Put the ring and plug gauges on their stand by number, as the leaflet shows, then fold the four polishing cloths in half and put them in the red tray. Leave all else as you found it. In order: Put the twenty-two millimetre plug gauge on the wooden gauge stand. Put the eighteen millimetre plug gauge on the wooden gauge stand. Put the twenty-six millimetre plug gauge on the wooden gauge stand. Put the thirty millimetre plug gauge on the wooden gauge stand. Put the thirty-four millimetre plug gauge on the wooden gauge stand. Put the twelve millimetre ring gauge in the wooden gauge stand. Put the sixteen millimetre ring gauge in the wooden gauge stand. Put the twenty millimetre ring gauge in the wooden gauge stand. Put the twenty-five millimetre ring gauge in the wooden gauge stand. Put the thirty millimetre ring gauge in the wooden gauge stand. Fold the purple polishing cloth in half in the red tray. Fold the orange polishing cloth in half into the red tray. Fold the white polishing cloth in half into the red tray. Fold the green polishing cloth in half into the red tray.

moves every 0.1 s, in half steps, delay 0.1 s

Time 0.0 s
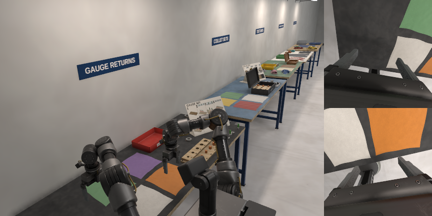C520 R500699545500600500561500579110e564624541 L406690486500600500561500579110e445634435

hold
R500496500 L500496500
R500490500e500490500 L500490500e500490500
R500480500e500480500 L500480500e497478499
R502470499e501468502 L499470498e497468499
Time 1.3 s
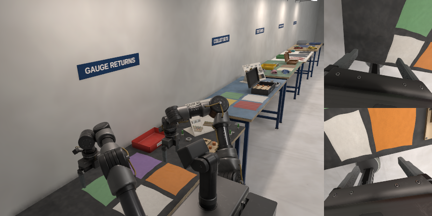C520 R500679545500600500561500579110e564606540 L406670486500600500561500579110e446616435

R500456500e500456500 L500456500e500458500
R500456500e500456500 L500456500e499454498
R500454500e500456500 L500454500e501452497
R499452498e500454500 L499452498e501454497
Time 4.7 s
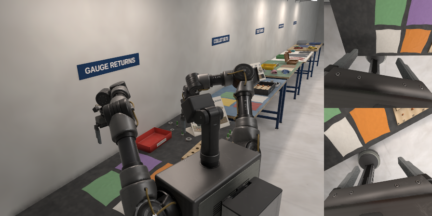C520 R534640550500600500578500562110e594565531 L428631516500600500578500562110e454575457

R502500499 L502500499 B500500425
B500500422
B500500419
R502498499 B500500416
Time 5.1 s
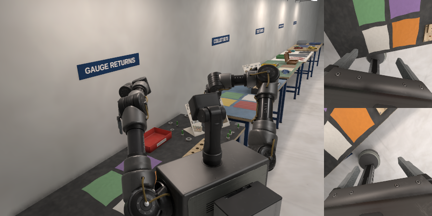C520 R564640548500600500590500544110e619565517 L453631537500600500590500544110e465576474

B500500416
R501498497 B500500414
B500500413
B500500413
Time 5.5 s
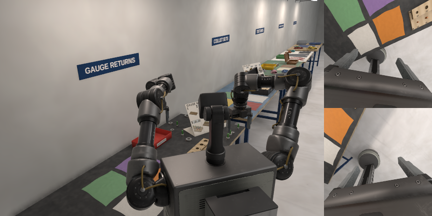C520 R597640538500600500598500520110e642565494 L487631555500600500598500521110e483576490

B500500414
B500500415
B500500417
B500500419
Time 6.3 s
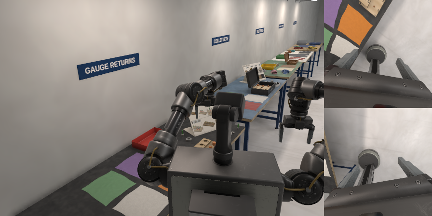C520 R649640497500600500596500473110e668565436 L559631562500600500596500473110e526576507

R496500502 B500500441
B500500448
B500500454
L496500502 B500500459
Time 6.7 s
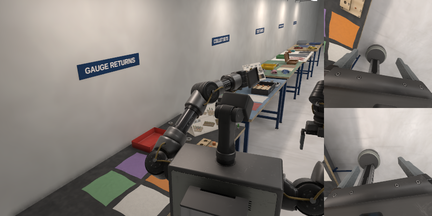C520 R662640476500600500590500456110e670565414 L585631556500600500590500457110e543575508

R498498501 B500500467
L496500502 B500500474
B500500481
R497500504 B500500488
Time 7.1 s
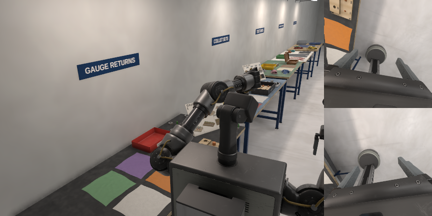C520 R668640463500600500585500447110e670565400 L599631551500600500585500448110e552575507

L496500502
B505500500
B513500501
B522500500
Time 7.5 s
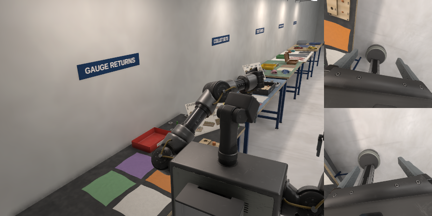C520 R669640461500600501584500445110e670565398 L602631550500600500584500446110e554575508

B530500500
B539500500
B546500500
B553500500
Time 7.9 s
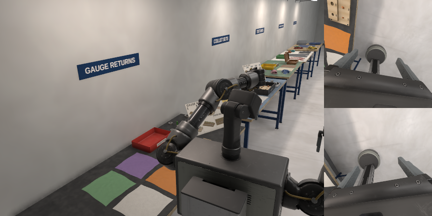C520 R675640471500600501584500445110e676565408 L608631560500600500584500446110e561575518

B558500500
B563500500
B567500500
B570500500
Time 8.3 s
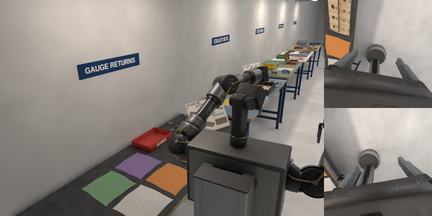C520 R690640494500600501584500445110e693565434 L623631583500600500584500446110e578575544

B572500500
B572500500
B570500500
B570500500
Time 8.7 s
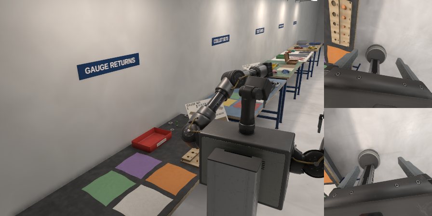C520 R705641517500600500584500445110e705565454 L638631606500600500584500446110e590575563

B567500500
B563500500
B557500500
B552500500
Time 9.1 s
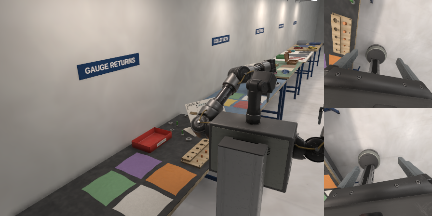C520 R720641541500600500584500445110e721565477 L653631630500600500584500446110e605575587

R496496496 B545500500
B537500500
B530500500
B521500500
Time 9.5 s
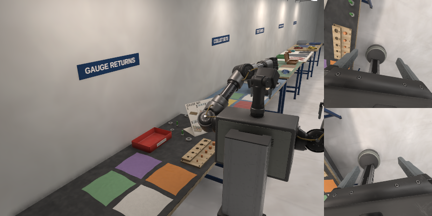C520 R731640558500600500584500445110e731565494 L664631647500600500584500446110e616575604

B512500500
hold
hold
hold
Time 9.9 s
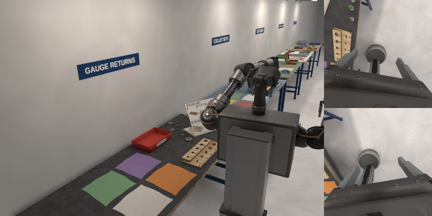C520 R734641563500600500584500445110e734565499 L667631652500600500584500446110e619575609

hold
hold
hold
hold
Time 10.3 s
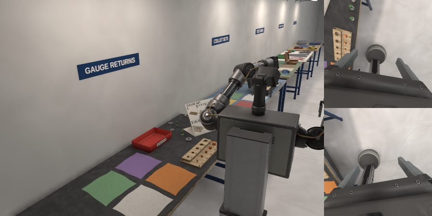C520 R733640562500600500584500445110e734565499 L667631651500600500584500446110e619575609

hold
hold
hold
hold
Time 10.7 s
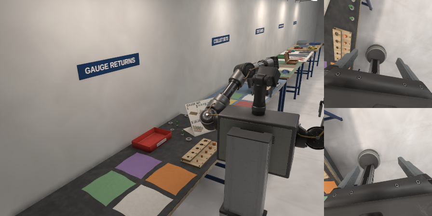C520 R733640562500600500584500445110e734565499 L667631651500600500584500446110e619575609

B504500503
B512500508
B523500515
B534501521
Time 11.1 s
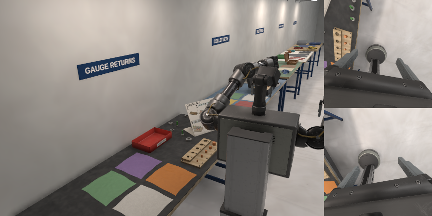C520 R734640566500600501585500447110e737565506 L666630653500600500585500447110e619575613

L502506513 B543501528
R503504514 B551501532
B558502537
B563502541
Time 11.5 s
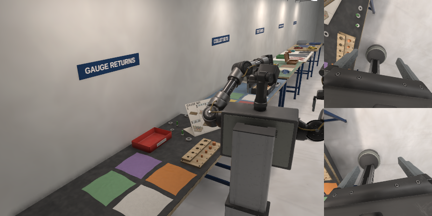C520 R739640590500600501588500453110e745565527 L665631672500600500588500453110e620575626

B567503543
B569503544
B568503544
L497502504 B567503541
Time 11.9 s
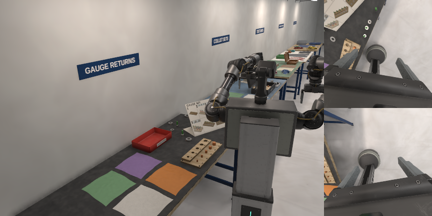C520 R741640636500600500594500466110e757565580 L656631707500600500594500466110e619575658

B563502539
B558502536
B552502533
B544502529
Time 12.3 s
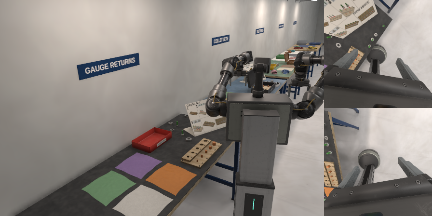C520 R740641670500600500597500475110e761565609 L648631732500600500597500476110e616575676

R498498496 B534501521
R499498494 L500498496 B524501514
R501496488 L504494489 B514501508
hold
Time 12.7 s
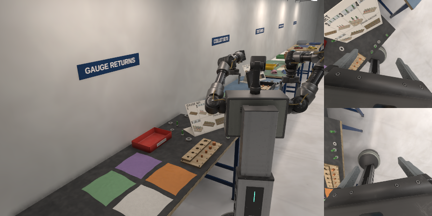C520 R736641693500600500598500482110e762565633 L640632748500600499599500483110e613575689

hold
hold
hold
hold
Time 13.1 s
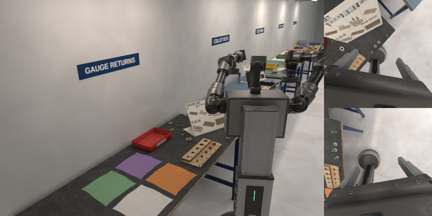C520 R736640692500600501598500483110e762565635 L641631748500600500599500483110e613575690

hold
hold
hold
hold
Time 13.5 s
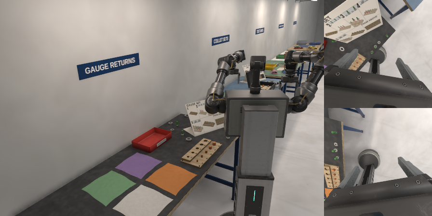C520 R736640693500600500599500483110e762565635 L640631749500600500599500483110e613575690

L496498500
L486498507
L470494515502500499500
L453488521504500498500
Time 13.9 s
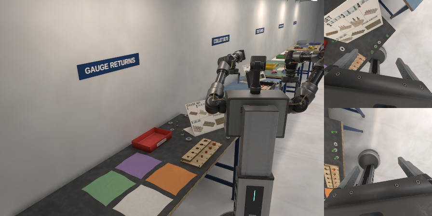C520 R736640693500600500599500483110e762565635 L639631749500600500599500483110e612575690

L436484523504502498500
L418482527505502497500
L402482531506502499500
L387482534506502499500
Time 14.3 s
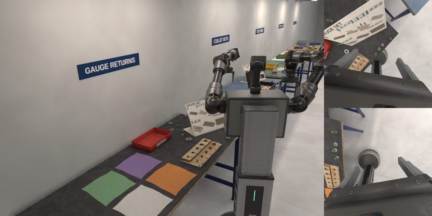C520 R736640693500600500599500483110e762565635 L626628754501600503598499482110e602572693

L377484532507504496500
L367486528507504496500
L357492522508504498500
L349498515510506497500
